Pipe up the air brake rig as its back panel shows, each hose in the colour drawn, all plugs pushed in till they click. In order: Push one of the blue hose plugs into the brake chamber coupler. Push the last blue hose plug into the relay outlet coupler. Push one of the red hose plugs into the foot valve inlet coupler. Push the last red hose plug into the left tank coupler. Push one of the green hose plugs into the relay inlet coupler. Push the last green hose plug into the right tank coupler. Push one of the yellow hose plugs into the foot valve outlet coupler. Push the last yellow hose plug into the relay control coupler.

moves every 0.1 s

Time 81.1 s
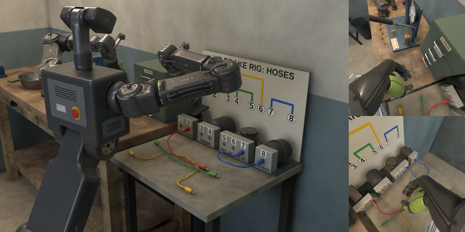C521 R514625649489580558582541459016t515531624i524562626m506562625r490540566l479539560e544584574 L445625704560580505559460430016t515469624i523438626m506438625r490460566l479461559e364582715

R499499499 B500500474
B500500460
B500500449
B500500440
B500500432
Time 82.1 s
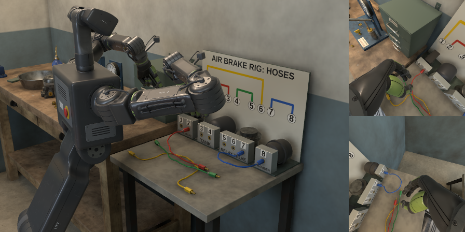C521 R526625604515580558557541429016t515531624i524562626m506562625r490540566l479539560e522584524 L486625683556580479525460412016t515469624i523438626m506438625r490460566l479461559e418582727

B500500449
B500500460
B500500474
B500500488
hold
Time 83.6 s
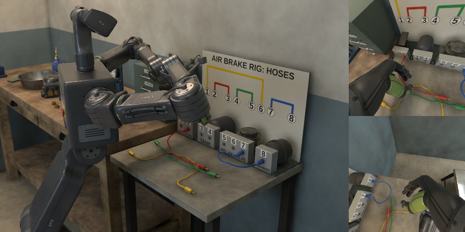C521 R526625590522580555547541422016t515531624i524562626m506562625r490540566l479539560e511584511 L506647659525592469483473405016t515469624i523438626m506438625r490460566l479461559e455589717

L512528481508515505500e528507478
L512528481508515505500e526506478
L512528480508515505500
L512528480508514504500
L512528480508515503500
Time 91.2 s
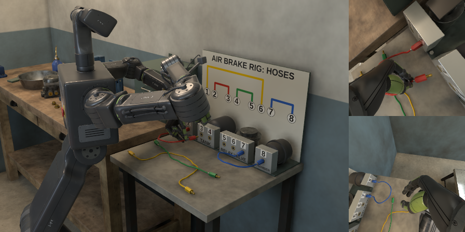C521 R526625590522580555547541422016t515531624i524562626m506562625r490540566l479539560e511584511 L512685674542582461555443440000t516463625i525449626m506449626r490457556l478458551e448613722

L506501504
hold
L500499500500500500500
hold
hold
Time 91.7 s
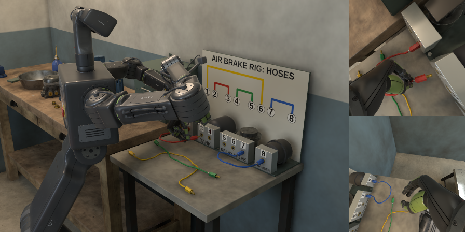C521 R526625590522580555547541422016t515531624i524562626m506562625r490540566l479539560e511584511 L513685675543582461556442440000t516463625i525449626m506450626r490457556l478458551e448613722

hold
hold
hold
L499499499
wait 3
L499498500500499500500
L501498499500495500500
L502497498500491499500
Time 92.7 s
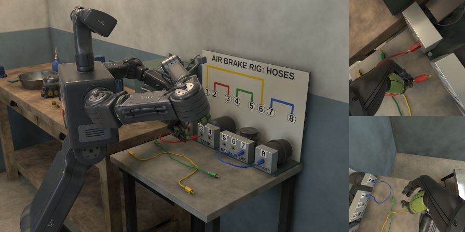C521 R526625590522580555547541422016t515531624i524562626m506562625r490540566l479539560e511584511 L513685675544582463558442442000t516463625i525449626m506450626r490457556l478458551e449614722

L502497498500490499500e504497498
L502497499500491500500
L501497499500494500500
L500499499500497500500
hold
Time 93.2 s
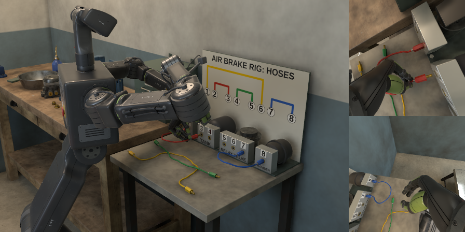C521 R526625590522580555547541422016t515531624i524562626m506562625r490540566l479539560e511584511 L515684675549581469564442450000t516463625i525449626m506450626r490457556l478458551e451613721

L499499500500499500500
hold
hold
hold
hold
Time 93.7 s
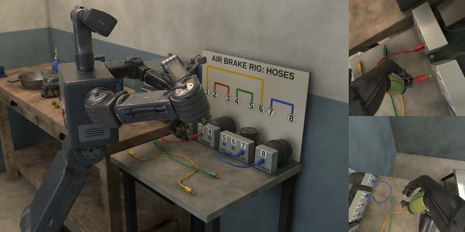C521 R526625590522580555547541422016t515531624i524562626m506562625r490540566l479539560e511584511 L515684675549581470565442451000t516463625i525449626m506450626r490457556l478458551e451613721

L500499501
L501499503
L502499503500499500500
L503499503
L503499503
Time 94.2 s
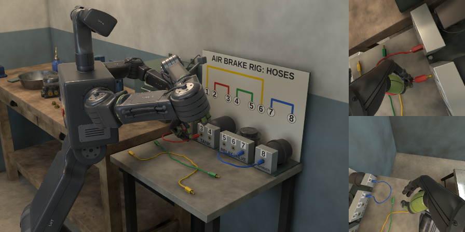C521 R526625590522580555547541422016t515531624i524562626m506562625r490540566l479539560e511584511 L516684676549582470566442451000t516463625i525449626m506450626r490457556l478458551e451613721

L503499503
L503498504
L503498504
L503499504
L504499504
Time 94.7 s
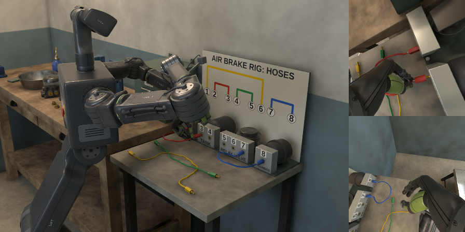C521 R526625590522580555547541422016t515531624i524562626m506562625r490540566l479539560e511584511 L518684678549582470566442451000t516463625i525449626m506450626r490457556l478458551e451613720

L505499505
L505498506
L505498506
L505499506
L505498507
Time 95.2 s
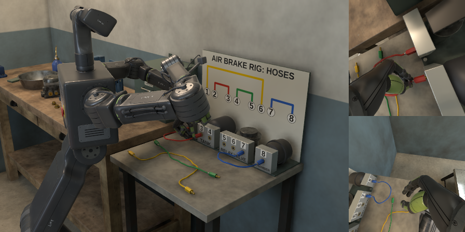C521 R526625590522580555547541422016t515531624i524562626m506562625r490540566l479539560e511584511 L520684679549582469566443451000t516463625i525449626m506450626r490457556l478458551e452613720

L506498508500499499500
L507498509
L508498510
L509498510
L510498511
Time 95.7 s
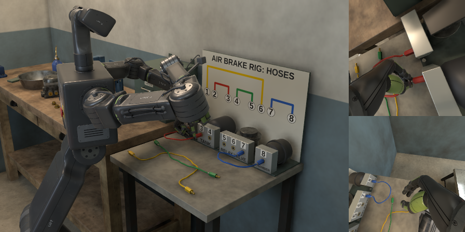C521 R525625590522580555547541422016t515531624i524562626m506562625r490540566l479539560e511584511 L521684680548582469566443451000t516462625i525449626m506450626r490457556l478458551e452613720

L511498513
L509498513
L510497515
L512497516
L512498517
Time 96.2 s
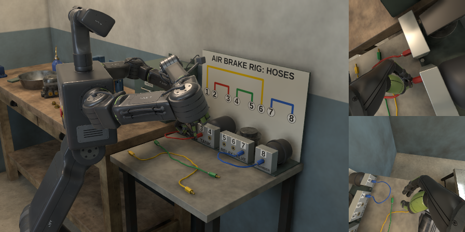C521 R525625589522580555547541422016t515531624i524562626m506562625r490540566l479539560e511584511 L522684681547582468566443451000t516462625i525449626m506451625r490457556l478458551e453613719

L512498517
hold
L502502503500500500500
hold
hold
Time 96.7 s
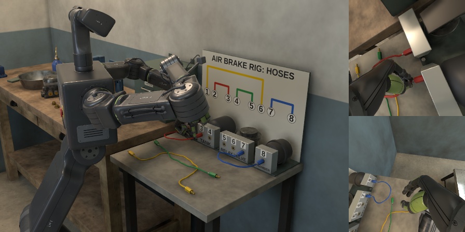C521 R525625590522580555547541422016t515531624i524562626m506562625r490540566l479539560e512584511 L521685680547582467565443451000t516462625i525449626m506450625r490457556l478458551e452614720

hold
hold
hold
hold
L502499504t506453472i491524487m498520486r499500501
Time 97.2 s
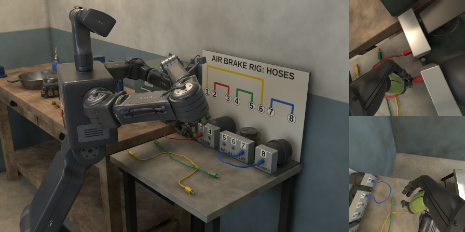C521 R525625590522580555547541422016t515531624i524562626m506562625r490540566l479539560e511584511 L521685680546582466566443451000t516462625i525449626m506450625r490457556l478458551e452614719

L500498502t503472487i496511494m499508493r500502503l501502502
L499498501t500497498i499494500m500493499r500501505l501503505
L497498501t499506499i500490499m500488500r500502505l501502508
L496497502t499509500i499491499m500488501r500501504l500501506
L494494503t499509500i499493499m500490501r500500502
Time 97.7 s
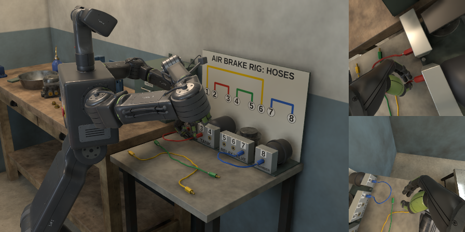C521 R526625590522580555547541422016t515531624i524562626m506562625r490540566l479539560e511584511 L520684680547582467566443451011t515466624i525440625m506440625r490459562l479461558e452613720

L489486503t500504500i499498500m500497500r500500502l500500502
L484478503500501500500t500501500m500501500r500500502
L485474497501507502500t500499500r500500502
L490474489503513504500t500499500r500500502
L499482482504515505500
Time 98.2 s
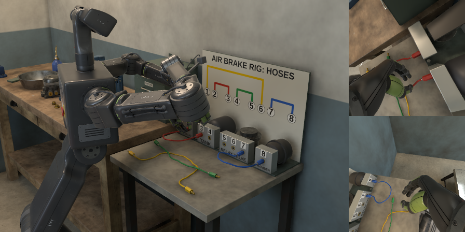C521 R525625590522580555547541422016t515531624i524562626m506562625r490540566l479539560e511584511 L514675680544583465563444446017t515470624i524438625m506437625r490459564l479461560e449608723

L506491478505516505500r500501501
L508495476505517504500
L508496476505517504500
L508495476505517503500
L507494476505517503500
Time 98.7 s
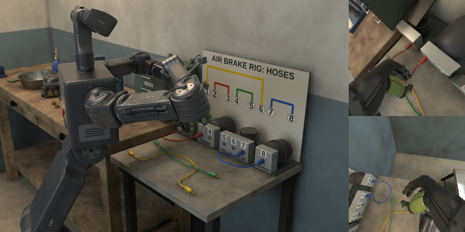C521 R526625590522580555547541422016t515531624i524562626m506562625r490540566l479539560e511584511 L517671666523590463544456422016t515469624i524438625m506438625r490460566l479461560e461605713

L507495476506516503500
L507495476506516502500
L508495476506517501500
L508495476506517501500
L507495477506517501500
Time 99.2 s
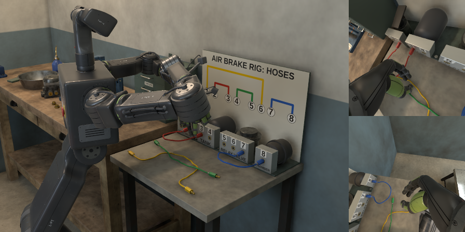C521 R526625590522580555547541422016t515531624i524562626m506562625r490540566l479539560e511584511 L521669655510594467521466408016t515469624i524438625m506438625r490460566l479461560e473603701

L506495477506517501500
L506495476506516501500
L507495476506516500500
L507495476506517499500
L506496476506517499500
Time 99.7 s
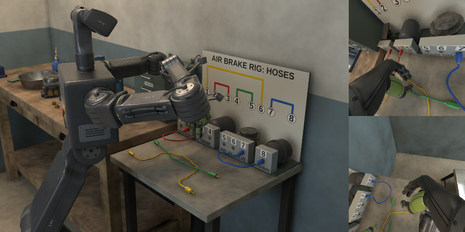C521 R526625590522580555547541422016t515531624i524562626m506562625r490540566l479539560e511584511 L525667640499598479488479403016t515469624i524438625m506438625r490460566l479461560e480600688

L506497477506517498500
L505499478505516498500
L505502478505516498500
L505506478506517498500
L505508477506517497500
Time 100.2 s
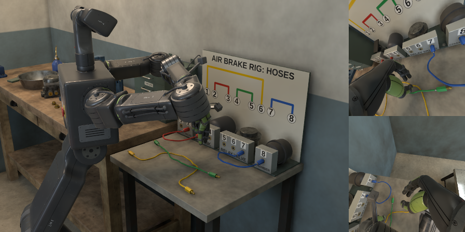C521 R526625590522580555547541422016t515531624i524562626m506562625r490540566l479539560e511584511 L529668628497599491457490410016t515469624i524438625m506438625r490460566l479461560e485598676

L505510479505516496500e505514484
Re500500500 L504519480504516496500e504528487
L503528483504514497500e502536488
L502531490503508498500e499539491
L500529497501503499500e496539496
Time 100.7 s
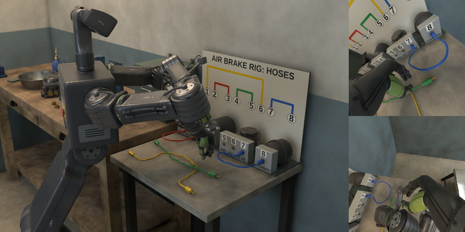C521 R526625590522580555547541422016t515531624i524562626m506562625r490540566l479539560e511584511 L532680618500600499436500424016t515469624i524438625m506438625r490460566l479461560e486612669

L498521500e495529500
L498511501e497517499
L499504501
L499500501
hold
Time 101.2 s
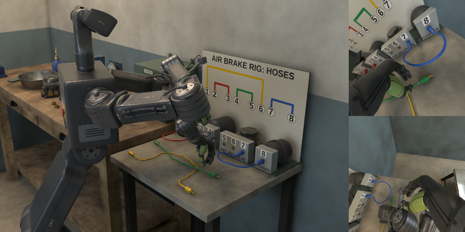C521 R526625590522580555547541422016t515531624i524562626m506562625r490540566l479539560e511584511 L531686618501600499435500424016t515469624i524438625m506438625r490460566l479461560e485621669

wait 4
L498499501
hold
hold
hold
L499503500e499506498
L498508499e498512497
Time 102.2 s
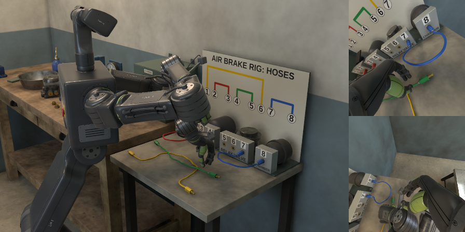C521 R526625590522580555547541422016t515531624i524562626m506562625r490540566l479539560e511584511 L531687618501600499435500424016t515469624i524438625m506438625r490460566l479461560e485621669

L498511499501501500500e497514496
L498512499e497514495
L498512499e496514496
L498512499e496514497
L499509500500500500500e497512496
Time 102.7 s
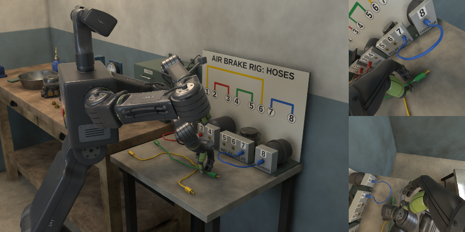C521 R526625590522580555547541422016t515531624i524562626m506562625r490540566l479539560e511584511 L531693617501600500434500425016t515469624i524438625m506438625r490460566l479461560e483629667

L499506501e497510498
L498502501
hold
L499502501t500500501
hold
Lt500496501i500505500m500505500
Lt501495500
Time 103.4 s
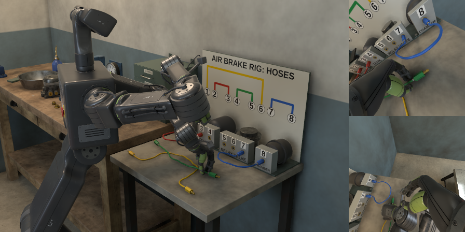C521 R526625590522580555547541422016t515531624i524562626m506562625r490540566l479539560e511584511 L531695617501600500434500425013t514468625i524440626m506440625r490460566l479461560e482631667

Lt501494500i500505500m500505500
Lt501493499i500505500m500505500
Lt501493499i500505500m500505500
Lt501492499i500506500m500505500
Li500506500m500506500
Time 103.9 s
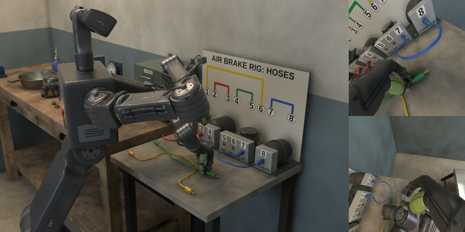C521 R526625590522580555547541422016t515531624i524562626m506562625r490540566l479539560e511584511 L531695617500600499434500425004t514465625i524446626m506446626r490460566l479461560e482631667

Lt501491499i500506499m500506499
Lt501495499i500506499m500507499
Lt502475491i497510496m499510494r500500499l500500498
Lt505457479i493519491m497519488r500500497l501500497
Lt508444466i491524487m496525482
